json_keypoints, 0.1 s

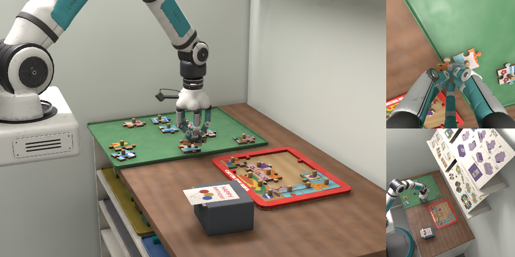R 547 219 828, -1 0 -100, 98 19 -1, 6, tips 0 -10 146, 10 -3 147, 7 9 147, -7 9 147, -10 -3 146. Base. Camera -10 -1254 1423, 33 88 -34, 93 -36 0
{"arm": {"points": [548.4, 218.9, 947.8, 534.5, 216.9, 827.9, 560.1, 221.8, 827.7], "thumb": [0.0, -9.8, 146.1], "index": [10.2, -3.2, 146.8], "middle": [7.1, 9.4, 146.7], "ring": [-6.9, 9.2, 146.8], "little": [-9.9, -3.2, 146.3]}, "base": [0.0, 0.0, 0.000]}

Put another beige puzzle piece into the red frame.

{"arm": {"points": [577.5, 175.7, 948.3, 563.4, 175.0, 828.3, 590.9, 175.6, 828.2], "thumb": [0.0, 7.1, 135.7], "index": [-14.5, 4.3, 128.7], "middle": [-8.5, -10.8, 129.5], "ring": [8.5, -11.9, 128.5], "little": [12.7, 4.0, 129.3]}}
